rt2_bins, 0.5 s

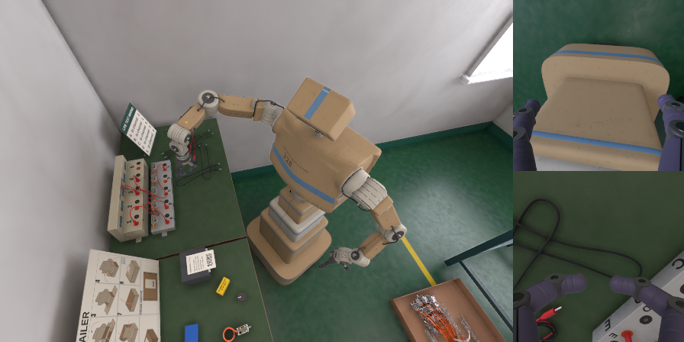R 455 -432 862, 1 -5 -100, 98 21 0, 22, tips 0 -20 130, 0 19 130. L 26 314 502, -13 -23 -96, 99 7 -15, 126, tips 0 75 146, 0 -74 147. Base. Camera 650 382 1890, -39 -47 -80, -79 61 2

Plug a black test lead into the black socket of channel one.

0 123 123 119 128 129 72 211 128 128 128 128 128 128 128 128 128 128 128 128 0 128 128 128 128 128 128 128 128 128
